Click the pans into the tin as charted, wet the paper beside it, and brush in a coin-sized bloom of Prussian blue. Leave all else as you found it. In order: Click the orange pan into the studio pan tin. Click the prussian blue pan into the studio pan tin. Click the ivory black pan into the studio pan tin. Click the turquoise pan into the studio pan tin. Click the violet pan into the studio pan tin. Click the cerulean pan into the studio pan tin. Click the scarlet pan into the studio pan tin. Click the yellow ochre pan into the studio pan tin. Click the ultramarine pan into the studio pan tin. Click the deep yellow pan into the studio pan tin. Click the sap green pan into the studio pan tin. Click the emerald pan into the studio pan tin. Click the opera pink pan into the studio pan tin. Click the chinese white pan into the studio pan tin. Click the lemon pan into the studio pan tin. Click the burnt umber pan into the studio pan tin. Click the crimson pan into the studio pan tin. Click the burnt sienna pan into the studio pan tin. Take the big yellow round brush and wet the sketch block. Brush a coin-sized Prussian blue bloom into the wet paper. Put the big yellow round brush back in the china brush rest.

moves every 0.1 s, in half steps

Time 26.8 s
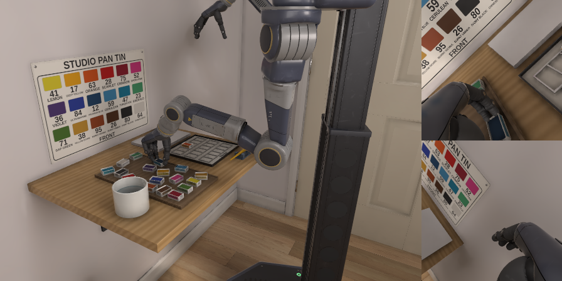C522 R499523593500600500402500518096t515488623i521606624m504606625r487607622l472604602e582520610 L456618496499600501577501436034t515478624i524429625m507428625r490458556l478458551e543588448

L501488499e492502488
L504476498e493500499
L509464505
L516460512500498500500
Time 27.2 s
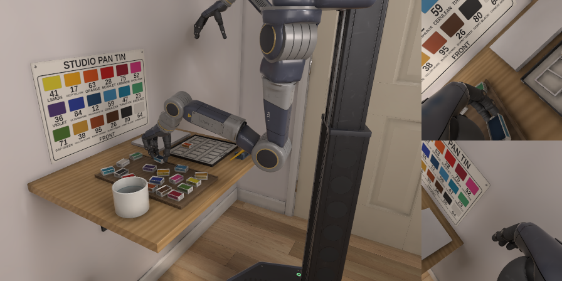C522 R499523593500600500402500518096t515488623i521606624m504606625r487607622l472604602e582520610 L457613497499600501577502436034t515478624i524429625m507428625r490458556l478458551e542588447

L531468525500496500500
L543480536500494500500
L554490545500494500500
L561494551500492500500
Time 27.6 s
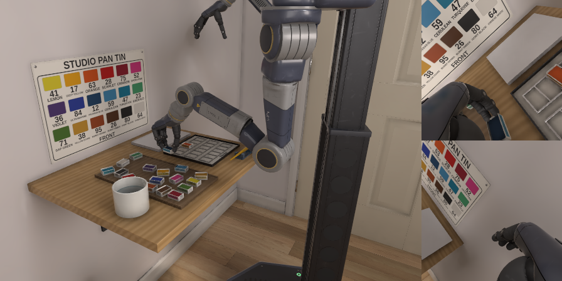C522 R499523593500600500402500518096t515488623i521606624m504606625r487607622l472604602e582520610 L465609505499600501579501439034t515478624i524429625m507428625r490458556l478458551e544588446

L566496555500492500500
L567500557500492500500
L567502557500492500500
L563504556500492500500
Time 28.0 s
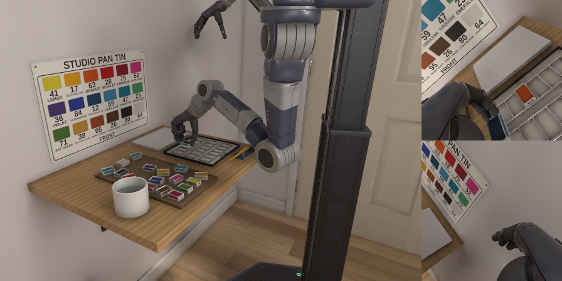C522 R499523593500600500402500518096t515488623i521606624m504606625r487607622l472604602e581520610 L478609516499600501583502444034t515478624i524429625m507428625r490458556l478458551e545588445

L555506549500494500500
L546510538501496499500
L531516525501496499500
L521520513
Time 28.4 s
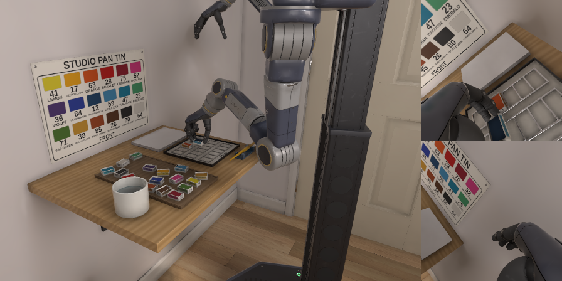C522 R499523593500600500402500518096t515488623i521606624m504606625r487607622l472604602e581520610 L489611526499600501585501448034t515478624i524429625m507428625r490458556l478458551e546588447

L512514505
hold
hold
L500500497
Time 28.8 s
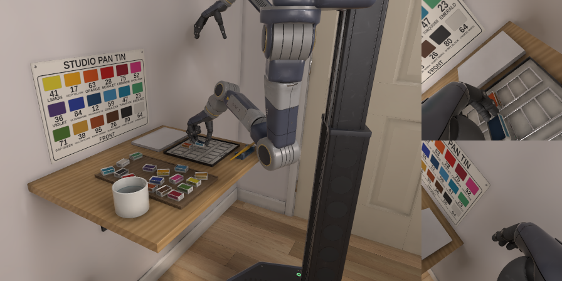C522 R499523593500600500402500518096t515488623i521606624m504606625r487607622l472604602e581520610 L490613528499600501586501448034t515478624i524429625m507428625r490458556l478458551e546588446

L500508497501498501500
L499516499
L501518499
L501514499
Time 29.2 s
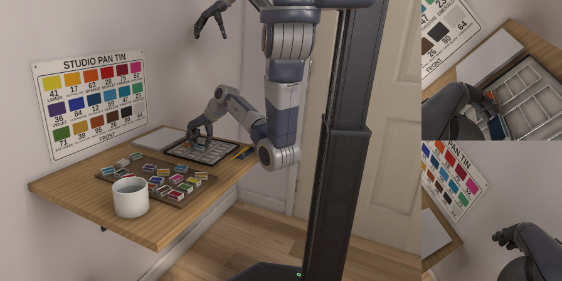C522 R499523593500600500402500518096t515488623i521606624m504606625r487607622l472604602e581520610 L490617528499600501586502449034t515478624i524429625m507428625r490458556l478458551e546588445

L501512499
L501512499
L501512499
L503514497
